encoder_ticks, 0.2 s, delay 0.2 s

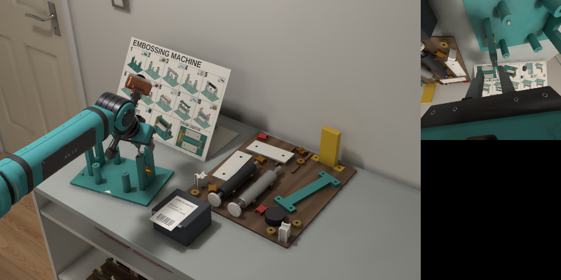R joints 13 -22 116 6 52 -11, 544 -98 164, 55 -5 -83, 9 100 -1, 31. Base. Camera -660 -690 1117, 77 26 -58, 29 -96 -3
2202,1799,3372,2113,2642,1925,31,0,0,2048

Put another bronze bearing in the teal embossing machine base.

2320,1918,3234,2217,2752,1652,31,0,0,2048
